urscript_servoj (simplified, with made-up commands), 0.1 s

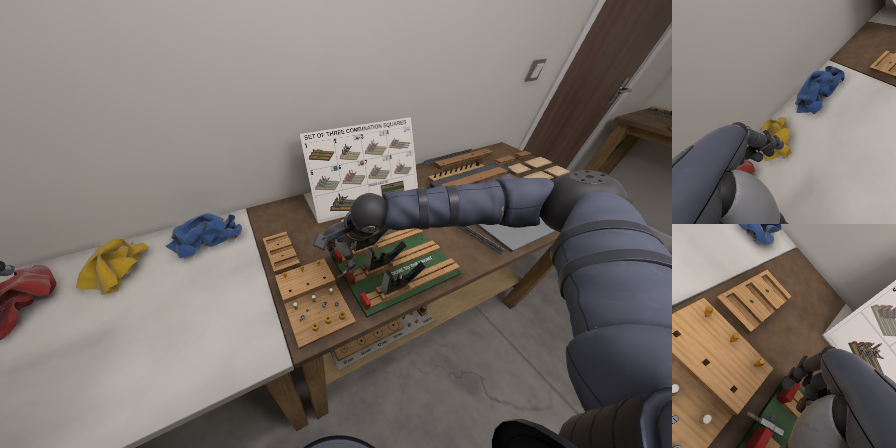R joints 90 43 -104 111 59 -60 56, 522 -128 70, -12 -8 -99, 93 35 -14, 46, tips 15 3 124, 15 86 125, 6 44 74, -10 40 67, -21 39 60. L joints 101 97 -65 133 91 -87 37, 371 371 306, 0 0 -100, -100 0 0, 96, tips 15 12 123, 21 -106 124, 4 -106 125, -13 -107 122, -28 -104 102. Torso joints 714. Base. Camera 131 -20 569, 72 -18 -68, -24 -97 0
right: servoj([1.5709, 0.7550, -1.8073, 1.9382, 1.0377, -1.0549, 0.9799])
right: rq_move(132)
right: set_thumb([0.015, 0.003, 0.124])
right: set_index([0.015, 0.086, 0.125])
right: set_middle([0.006, 0.044, 0.074])
right: set_ring([-0.010, 0.040, 0.067])
right: set_little([-0.021, 0.039, 0.060])
left: servoj([1.7554, 1.6844, -1.1369, 2.3133, 1.5923, -1.5177, 0.6410])
left: rq_move(0)
left: set_thumb([0.015, 0.012, 0.123])
left: set_index([0.021, -0.106, 0.124])
left: set_middle([0.004, -0.106, 0.125])
left: set_ring([-0.013, -0.107, 0.122])
left: set_little([-0.028, -0.104, 0.102])
set_torso([0.714])
set_base([0.000, 0.000, 0.0000])

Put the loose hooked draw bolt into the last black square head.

right: servoj([1.5016, 0.8091, -1.8207, 2.0010, 0.8183, -0.9673, 1.0466])
right: rq_move(177)
right: set_thumb([0.015, 0.016, 0.124])
right: set_index([0.015, 0.073, 0.125])
right: set_middle([0.006, 0.043, 0.075])
set_base([0.000, 0.000, 0.0001])
